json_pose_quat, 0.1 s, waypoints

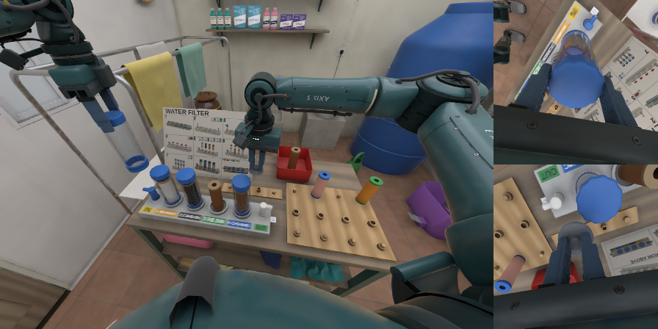R 450 -125 241, 0 1 -100, 49 87 1, 14. L 541 217 378, 0 0 -100, 100 1 0, 57. Base. Head -13 42. Camera 111 -19 564, 72 -16 -67, -22 -98 0
{"right": {"position": [0.450, -0.125, 0.241], "rotation": [0.000, 0.253, 0.967, 0.003], "gripper": 0.014}, "left": {"position": [0.541, 0.217, 0.378], "rotation": [0.001, 0.702, 0.712, -0.002], "gripper": 0.057}, "base": [0.000, 0.000, 0.000], "head": [-0.224, 0.733]}

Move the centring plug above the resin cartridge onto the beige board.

{"right": {"position": [0.436, -0.196, 0.215], "rotation": [-0.002, 0.260, 0.966, 0.001], "gripper": 0.000}, "left": {"rotation": [0.000, 0.702, 0.712, 0.000], "gripper": 0.047}, "base": [0.000, -0.001, -0.001], "head": [-0.227, 0.733]}
